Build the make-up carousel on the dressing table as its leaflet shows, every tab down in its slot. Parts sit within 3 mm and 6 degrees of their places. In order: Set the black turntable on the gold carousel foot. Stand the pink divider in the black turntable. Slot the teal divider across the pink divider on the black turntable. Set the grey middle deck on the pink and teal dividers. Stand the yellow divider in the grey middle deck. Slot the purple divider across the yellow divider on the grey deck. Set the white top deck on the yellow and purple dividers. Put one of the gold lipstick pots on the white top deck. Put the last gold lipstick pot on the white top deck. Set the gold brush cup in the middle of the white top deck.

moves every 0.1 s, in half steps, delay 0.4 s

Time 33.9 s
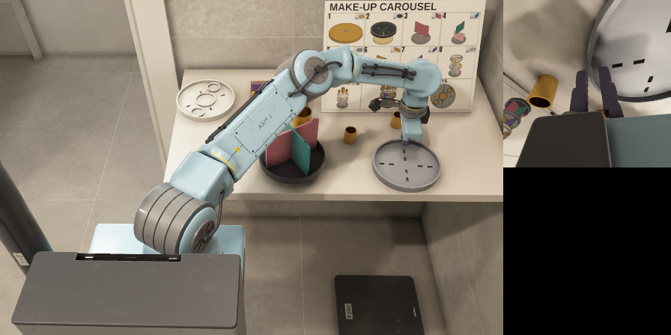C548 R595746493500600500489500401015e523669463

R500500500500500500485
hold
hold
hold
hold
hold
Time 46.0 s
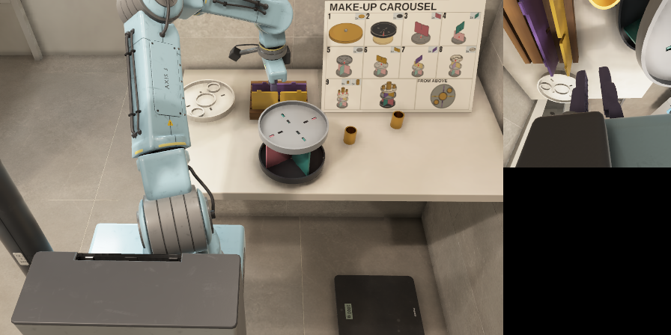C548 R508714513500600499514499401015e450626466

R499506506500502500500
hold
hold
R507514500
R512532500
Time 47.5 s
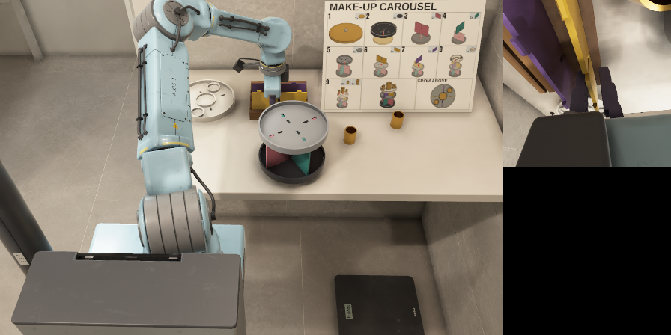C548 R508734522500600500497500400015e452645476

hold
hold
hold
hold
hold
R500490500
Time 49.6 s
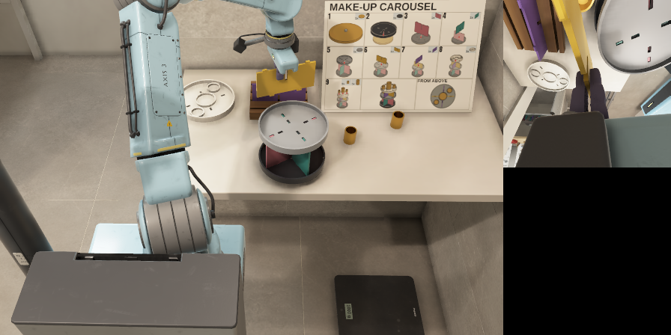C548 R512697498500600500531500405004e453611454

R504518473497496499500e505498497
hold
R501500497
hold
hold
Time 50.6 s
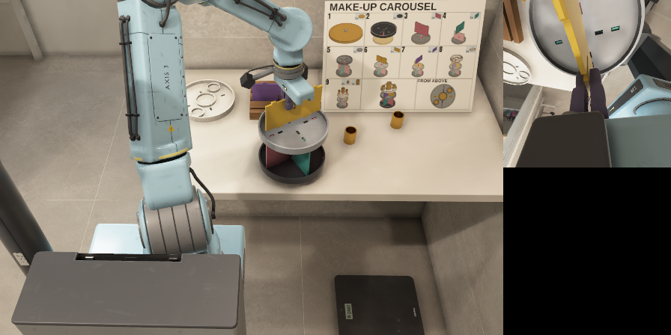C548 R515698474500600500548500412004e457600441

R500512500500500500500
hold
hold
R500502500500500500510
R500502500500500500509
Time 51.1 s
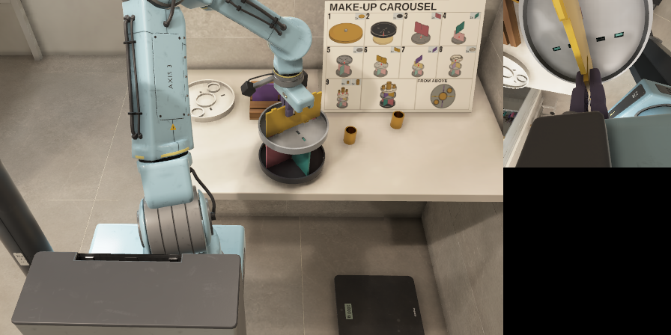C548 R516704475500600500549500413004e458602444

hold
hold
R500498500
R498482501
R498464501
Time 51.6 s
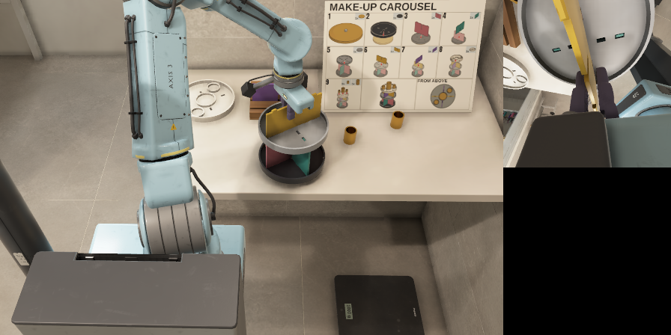C548 R516704475500600500548500413015e459602445

R498450504
R498444508500502500500
R496462527500506500500
R493486548500510500500
R490516569498516501500
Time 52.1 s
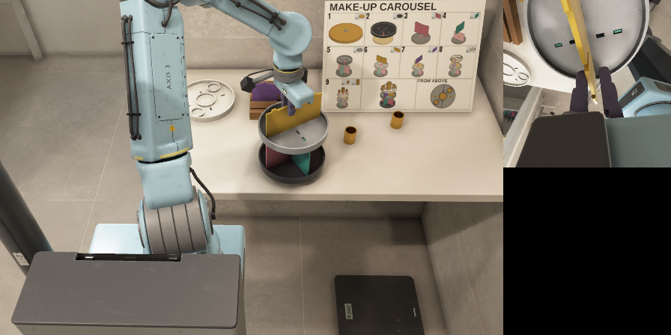C548 R515699475500600500548500412015e458601443

R488532584500522500500e483556569
R487544590500526500500e482568574
R486550591500526500500
R488554587502526499500
R488554587503526501500
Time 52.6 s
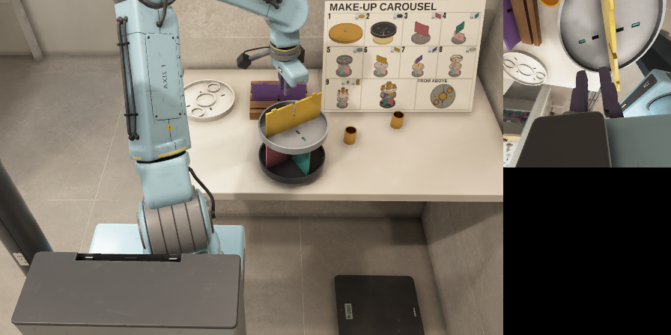C548 R514695487500600500540500408015e455602444

R488554587501526502500
R490554586500524500500
R487552583502524499500
R488548577502522499500
R492538560503516501500e505564533
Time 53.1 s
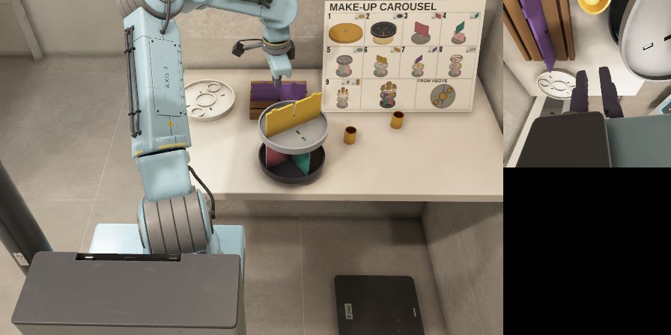C548 R510709511500600500516500401015e452621463

R494528542e504544521
R497512521502502499500
hold
hold
hold
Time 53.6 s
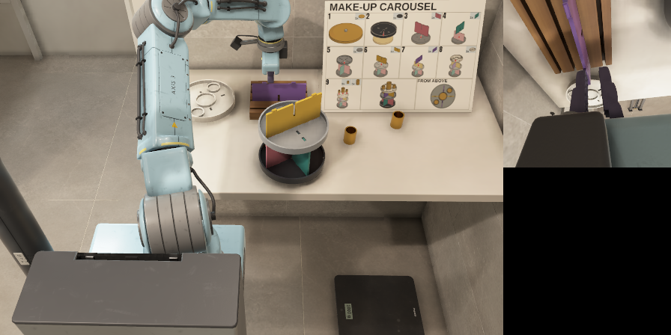C548 R507721530500600500498500400015e453641474

hold
hold
hold
hold
hold
R506516501
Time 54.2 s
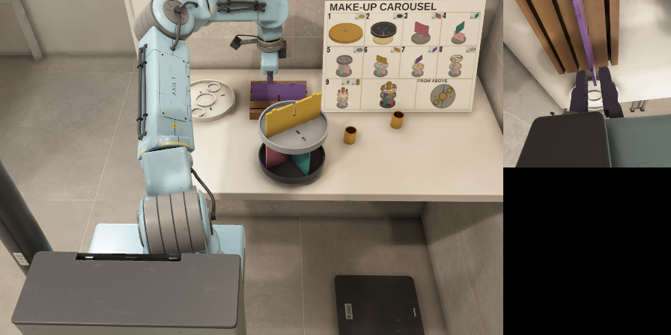C548 R507722531500600500498500400015e453644476

R510532501
R510544501
R503546498
R501538497
R501526497
R501512497
hold
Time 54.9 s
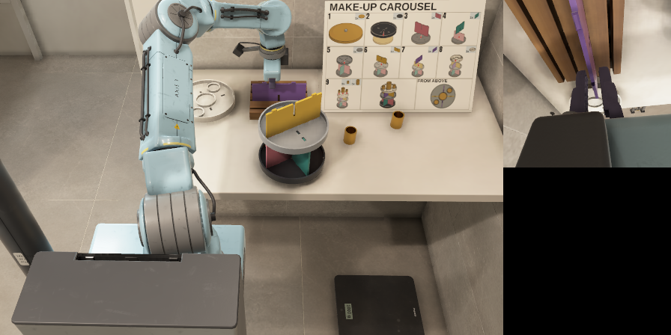C548 R508729532500600500498500400015e454647477

hold
hold
R500500500498500501485
hold
hold
hold
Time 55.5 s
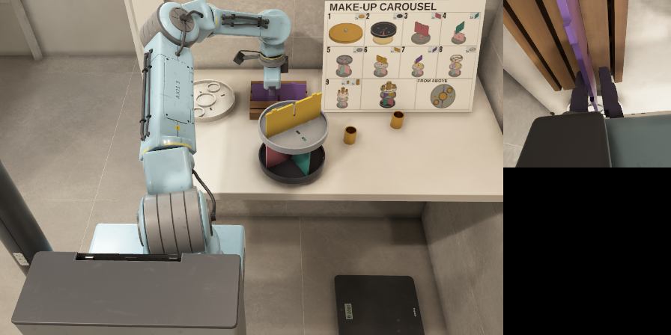C548 R508734531500600500498500400015e454650478

hold
hold
R500496500
R500480500
R500458500500502500500
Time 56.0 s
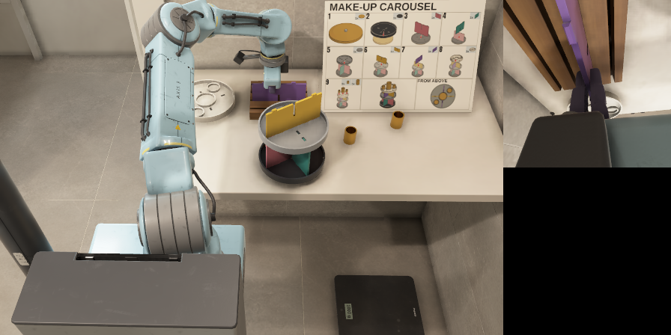C548 R508734531500600499498499400004e455650478

R501430497500508500500
R501408494500516500500
R503400483500526500500e487450477
R505406475500534500500e482454476
R506412465500538500500
R509418456500538500500
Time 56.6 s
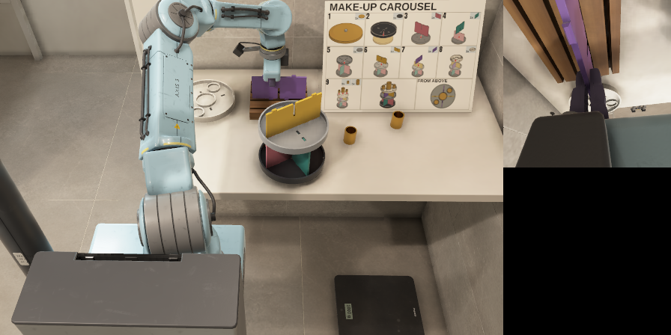C548 R508725531500600500495500400004e455645476

R511422445500538500500
R511428437500538500500
R513434432500536500500
R515440428500538500500
R514446424500538500500e484464468
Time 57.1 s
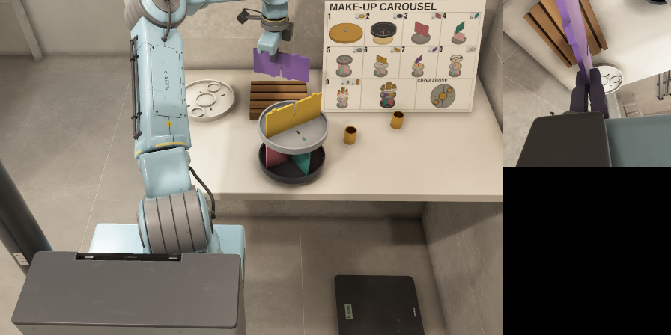C548 R510700523500600500465500406004e451631469

R515450418498538501500e484466468
R516454415498536501500e486466468
R517464417500536500500
R516484422500534500500
R513506436500526500500
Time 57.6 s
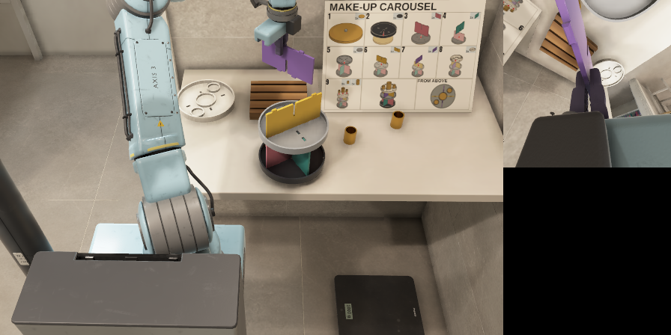C548 R514683505500600501435501424004e446619459

R510526460497516499500
R503534479497510499500
R501524494
hold
hold
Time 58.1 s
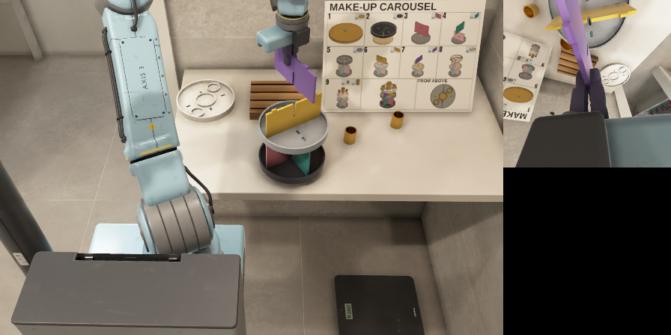C548 R518676484500600501414500448004e443612453

hold
R499516498
R499532498500498500500
R498542501
R497544499
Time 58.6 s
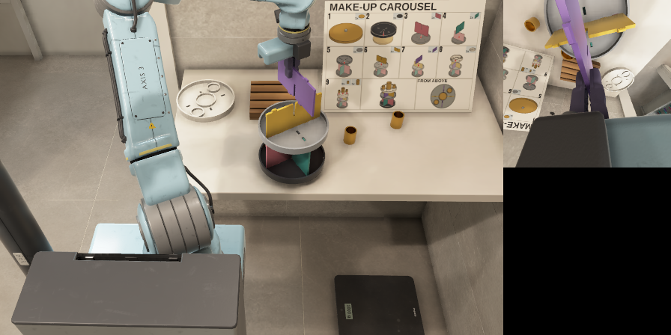C548 R518681481500600500412500452004e443614455

R499546498
R500546500
R501546502e501530523
R500544500
R500538500
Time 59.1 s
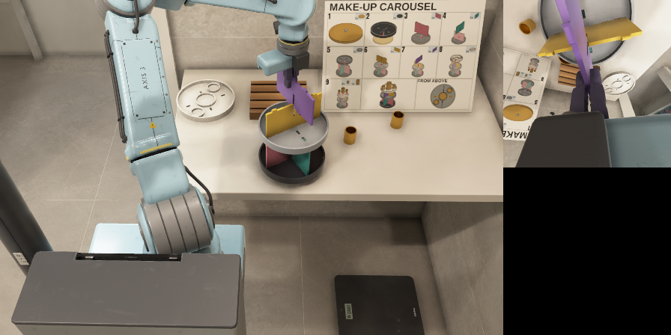C548 R518689481500600500413500451004e442617458

R500528500
R500518500
R500514500
R500508500
hold
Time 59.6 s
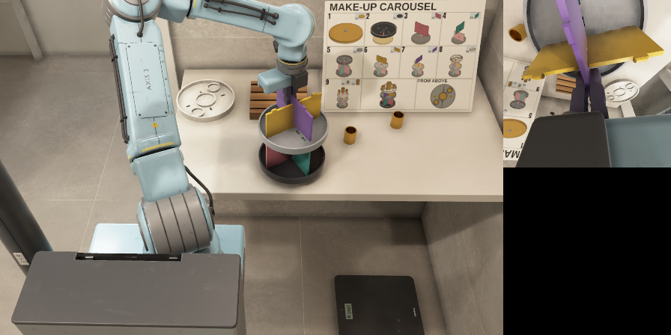C548 R518701481500600500413500451004e443624463

hold
R500502500500500500510
R500502500500500500509
hold
hold
R500490500
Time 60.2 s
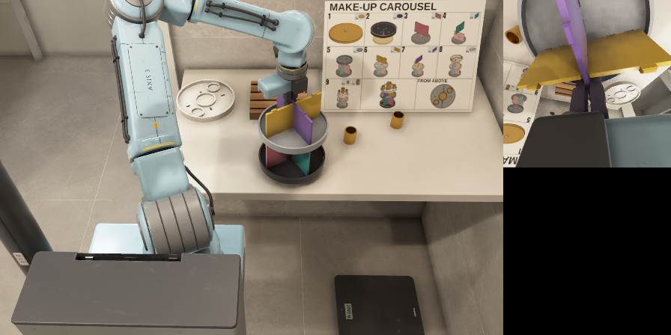C548 R518704481500600500413500451004e443626464

R501474502
R501452502
R498436504500496500500
R488436510500490500500
R473456520500482500500
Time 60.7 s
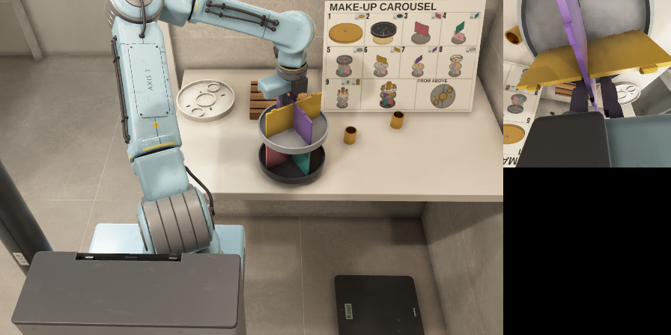C548 R518704481500600500413500451015e443626464

R462482530500474500500
R453502538500468500500
R448514541500464500500
R448522541500464500500e473510499
R452528539500464500500
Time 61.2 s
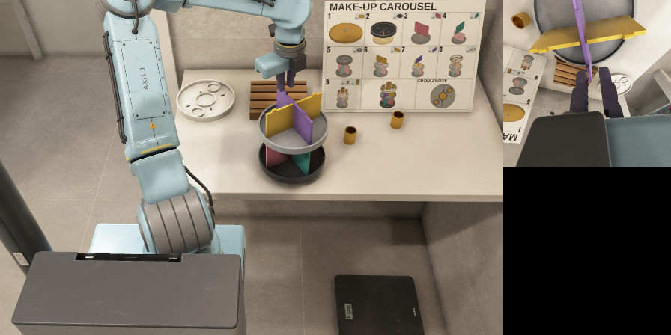C548 R516690483500600500416500445015e441617457

R450532540500464500500
R452532539500464500500
R452534536500464500500
R453534538500464500500
R453534538500464500500
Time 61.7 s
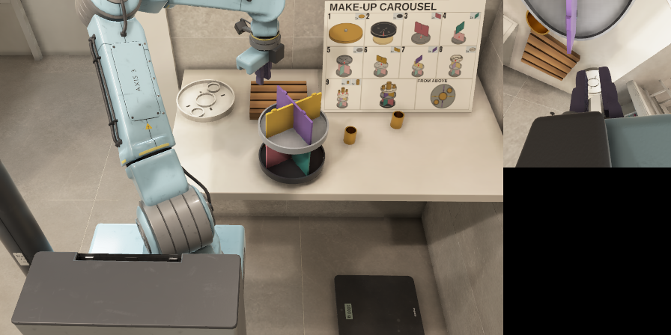C548 R502694494500600500439500421015e434618455

R452538536500464500500
R454540535500464500500
R458540535500464500500
R460542534501464502500e487526513
R460546531501464502500e488528515
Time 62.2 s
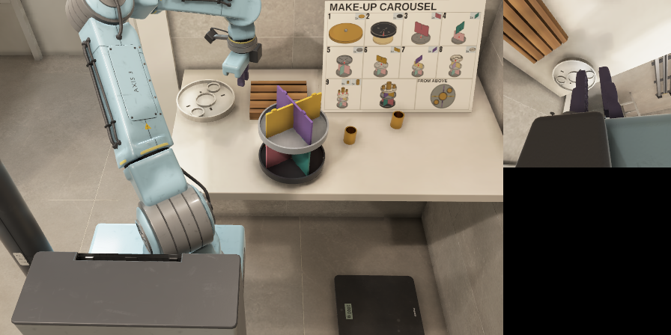C548 R489703504500600500468500405015e430621456

R460552531500464500500
R465552528500464500500
R469556525500464500500
R475560521502464499500
R480562518502466499500
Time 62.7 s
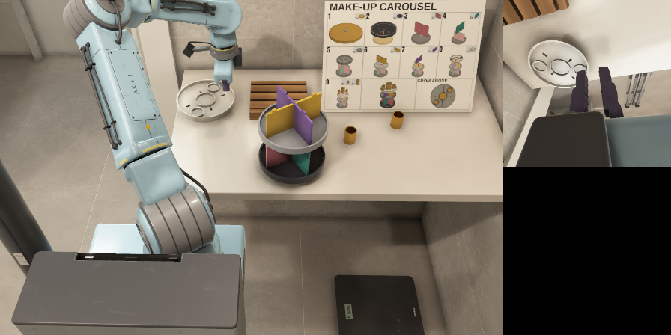C548 R477715513500600500502500400015e426628460

R486558512500474500500
R492550506500484500500
R497534502500492500500
R500514500
hold
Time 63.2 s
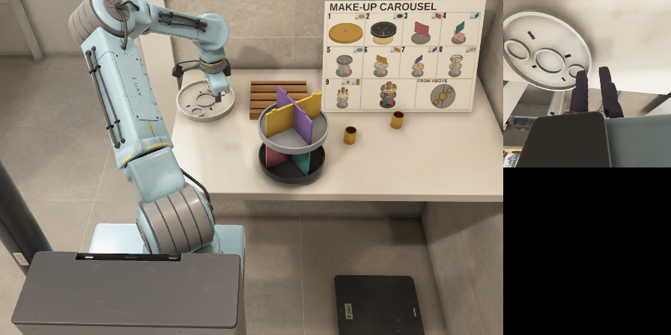C548 R469730519500600500535500406015e426636465

R500500500
hold
R500508500
R501520497
R501532497
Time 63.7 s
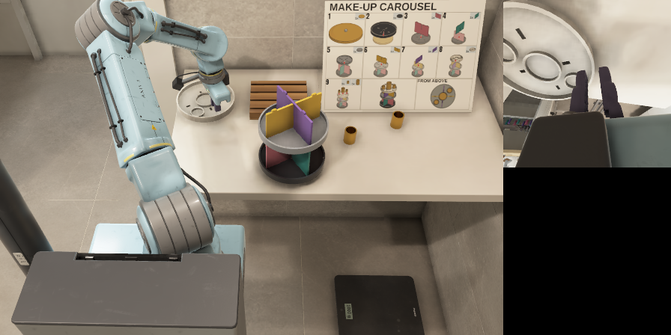C548 R468738520500600500542500409015e427640467

R501536497e497524509
R501532497e496522508
R501522497e499514506
R501512497e501508504
hold
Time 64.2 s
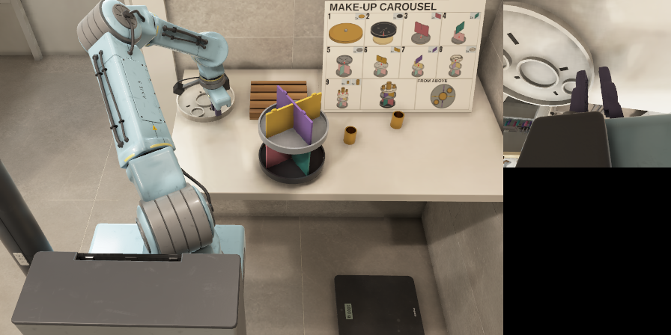C548 R468744520500600500542500409015e427643469

R500502500
hold
hold
R500500500500500500485
hold
hold
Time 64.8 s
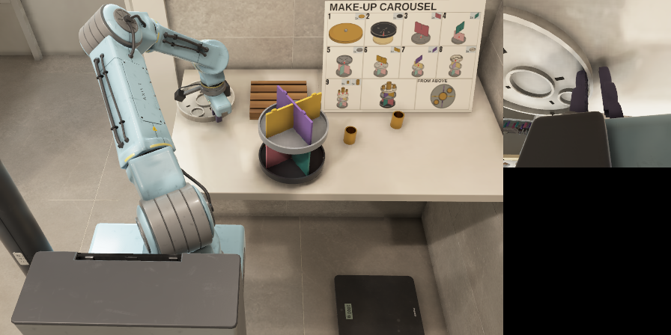C548 R469747519500600500542500409015e427646470

hold
hold
hold
R502488499
R502468496
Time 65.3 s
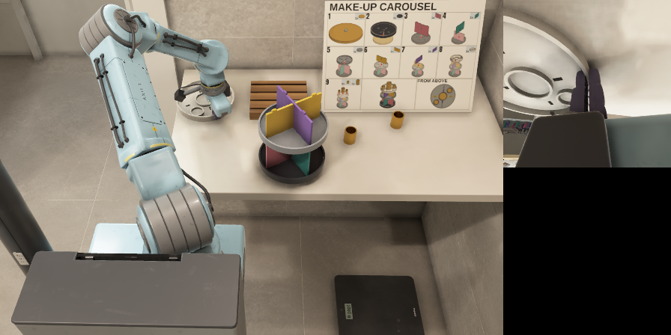C548 R469747519500600500542500409003e427646470

R509442492
R520416482
R533406471501498502500
R546406460501496502500
R554412455e527432465
R557416453500498500500
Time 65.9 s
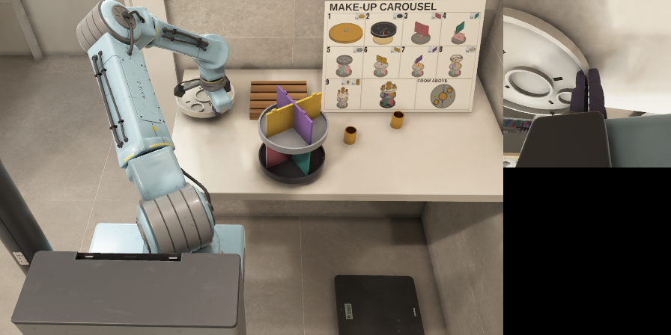C548 R469741518501600500542499409002e427641468

R558420450500498500500
R562422449500496500500
R564424448
R563424447500498500500
R562426445500498500500
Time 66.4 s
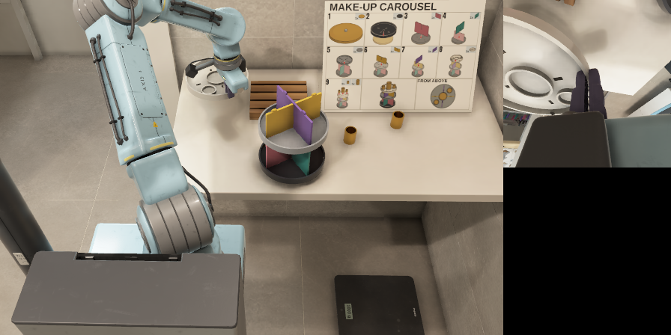C548 R482717508500600500545500410002e433622458

R565428445500496500500
R563438447
R562450449500498500500e535472470
R548474461
R531500475
